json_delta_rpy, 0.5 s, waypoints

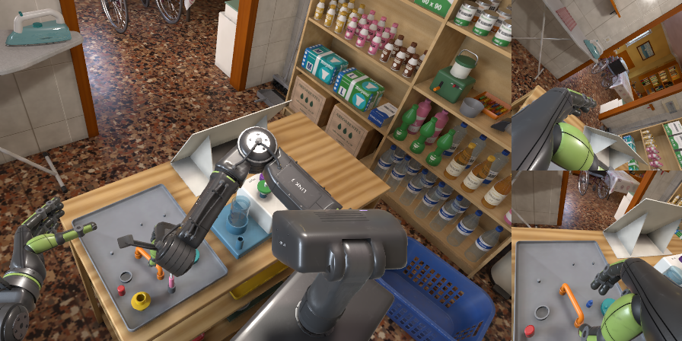R 436 16 196, 26 15 -95, 64 -77 5, 50, tips 15 15 124, 24 80 125, 6 80 125, -10 40 66, -22 39 60. L 483 163 432, 7 -100 0, -97 -7 25, 96, tips 15 12 123, 21 -106 124, 4 -106 125, -13 -107 122, -28 -104 102. Base. Camera -7 330 1060, 38 -60 -71, -75 -65 15

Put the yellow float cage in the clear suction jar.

{"right": {"position": {"x": -29.4, "y": 72.5, "z": -75.4}, "rotation": {"roll": -5.1, "pitch": 8.2, "yaw": 2.6}, "grip": 0.53, "thumb": {"thumb_x": 0.1, "thumb_y": -0.4, "thumb_z": 0.0}, "index": {"index_x": 0.1, "index_y": -0.2, "index_z": -0.5}, "middle": {"middle_x": 0.0, "middle_y": 0.2, "middle_z": -0.1}, "ring": {"ring_x": 0.1, "ring_y": 0.2, "ring_z": 0.0}, "little": {"little_x": 0.2, "little_y": 0.0, "little_z": 0.1}}, "left": {"position": {"x": 0.7, "y": -0.6, "z": 0.2}, "rotation": {"roll": 0.1, "pitch": -0.1, "yaw": 0.0}}, "base": {"forward": 0.2, "left": 0.4, "turn_left": 0.0}}
